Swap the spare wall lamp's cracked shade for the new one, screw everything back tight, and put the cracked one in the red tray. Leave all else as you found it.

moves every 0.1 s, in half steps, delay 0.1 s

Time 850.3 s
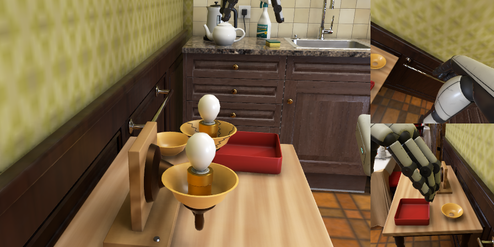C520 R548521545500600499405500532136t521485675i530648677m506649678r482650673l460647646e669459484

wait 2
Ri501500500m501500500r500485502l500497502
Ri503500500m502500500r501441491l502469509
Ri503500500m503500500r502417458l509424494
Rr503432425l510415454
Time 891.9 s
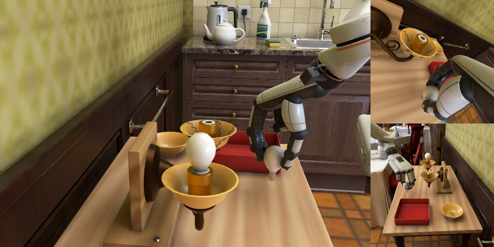C520 R547587433500600500438500578035t521538677i534594678m509595678r486561579l469560572e632463472

R500514500
hold
hold
hold
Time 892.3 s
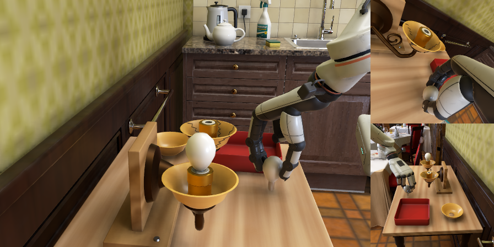C520 R547592433500600500438500578035t521538677i534594678m509595678r486561579l469560572e630464470

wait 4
R499498502
hold
hold
hold
R502500501
R502504501503500499500
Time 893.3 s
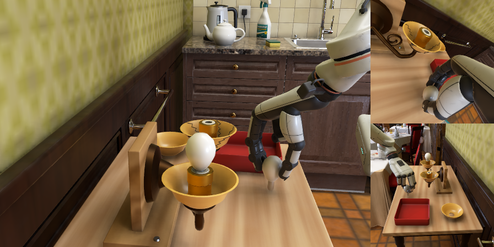C520 R547592433500600500438500578035t521538677i534594678m509595678r486561579l469560572e630464470

R500506500503500497500
R499504502
R501504503
R501506503
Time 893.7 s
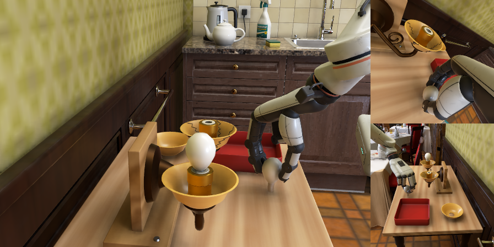C520 R547593433501600501438500578035t521538677i534594678m509595678r486561579l469560572e628465468

R502506501
R501498503
hold
hold
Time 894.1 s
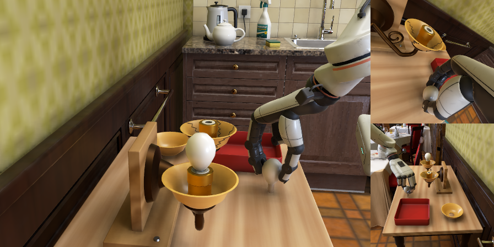C520 R547593433501600501438500578035t521538677i534594678m509594678r486561579l469560572e628465468

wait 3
Rt501518496i499491498m500492498
Rt500506499i499497499m500497499
Rt500499500i500501500m500501500
R502500501t500499500i500501500m500501500
Rt500499500i500502500m500502500
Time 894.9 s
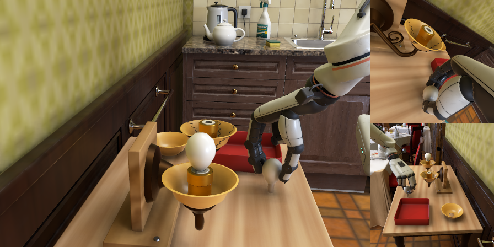C520 R547593434501600501438500578038t521536677i534595678m509596678r486561579l469560572e628465468

Rt500498500i500502500m500502500
Rt500495500i500506500m500506500r500499502l500499502
Rt500493500i500508500m500507500l500500504
Rt500495500i500506500r500497509l500498505
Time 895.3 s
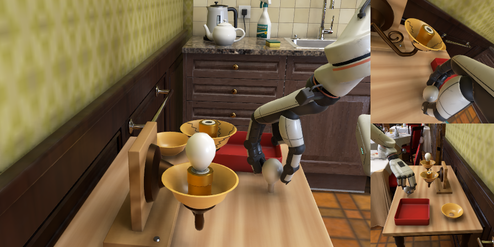C520 R547593433501600501438500578049t521531677i534601678m509602679r486560581l468559574e628465468

Rt500498500r500498506l501497508
hold
Rr500498504l501500503
R502496501r500498504l501500502
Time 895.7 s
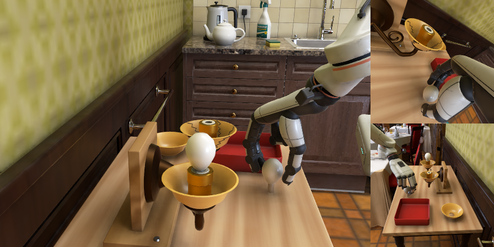C520 R547593433501600501438500578054t521529677i534604678m509604679r486558587l469556582e628465468

R502486501r500500503l501500502
R501472503r500500503
R499446502r500501502l500499502
R499420502500498500500r500501502
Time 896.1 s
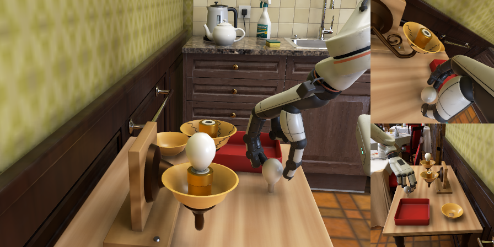C520 R547589434501600501438500578054t521529677i534604678m509604679r486556592l470556584e630464469

R495396502500486500500
R489388502500470500500l501500500
R471386502500456500500
R454396502499446502500
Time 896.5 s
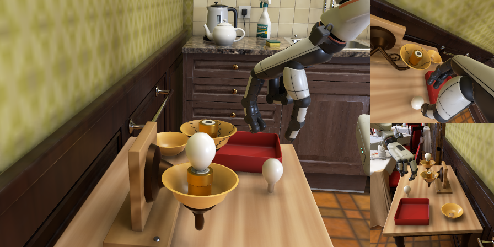C520 R545567433501600501426500568054t521529677i534604678m509604679r486557594l470555585e638460479

R429414501499440502500
R408438500499440502500
R394476499497442501500
R394510499497446501500
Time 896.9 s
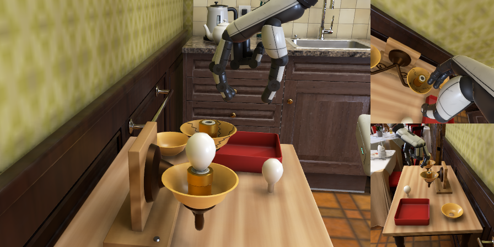C520 R528551433501600501404501529054t521529677i534604678m509604679r486557594l470555585e643458486

R416546501497462503500
R448566502497482503500
R478568502499494504500
R496556500
